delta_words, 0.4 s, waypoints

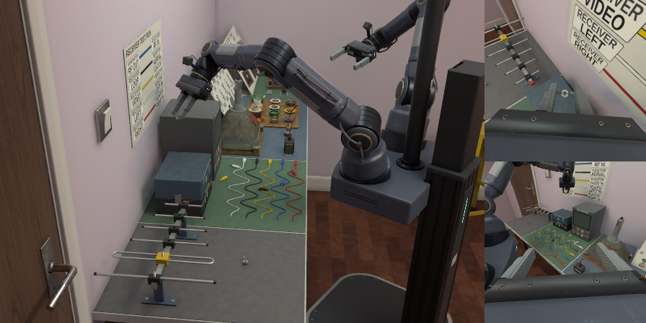R 397 601 2066, -76 28 -58, -62 -7 78, 110. L -198 639 1621, -51 71 -49, -70 0 72, 29. Base. Camera 958, 0 45 89, 100 -1 0

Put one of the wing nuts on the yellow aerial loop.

R up 1 near 2 tipaway 0 L near 2 tipaway 0 close 29 B423600524
